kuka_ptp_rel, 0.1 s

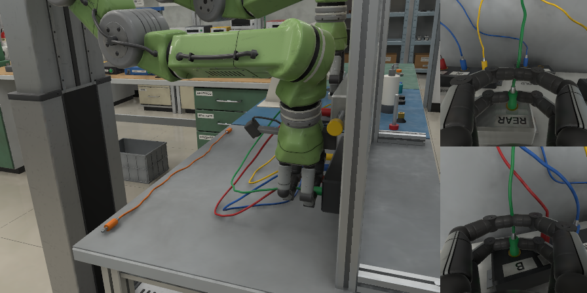R joints 11 30 9 54 154 119 41, 597 -235 83, -1 25 -97, 2 97 25, 0, tips 18 -5 128, 18 4 128, -18 12 127, -18 -11 129. L joints -21 30 31 46 129 136 62, 596 -3 203, 0 0 -100, -3 100 0, 0, tips 19 5 129, 18 -4 128, -18 -12 128, -18 10 129. Torso joints 813. Base. Camera 718 -853 395, -38 86 -33, 92 39 -5

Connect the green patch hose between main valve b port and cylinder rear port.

L: PTP_REL {A1 0.07, A2 0.58, A3 -0.39, A4 -0.34, A5 0.19, A6 -0.27, A7 0.12}
L: GRIP(0.5)
